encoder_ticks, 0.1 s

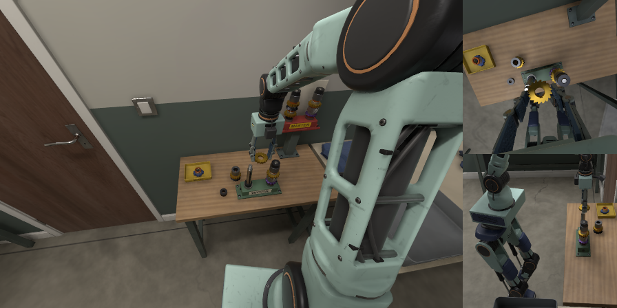R joints 1 19 12 108 -5 53 -1, 475 65 256, 0 0 -100, 24 -97 1, 56. Torso joints 413. Base. Camera 0 142 750, 69 6 -72, 9 -100 0
2062,2265,2179,3275,1991,2656,2032,56,413,0,0,2048

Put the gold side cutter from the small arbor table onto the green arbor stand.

2026,2275,2191,3293,1989,2627,2076,47,413,0,0,2048
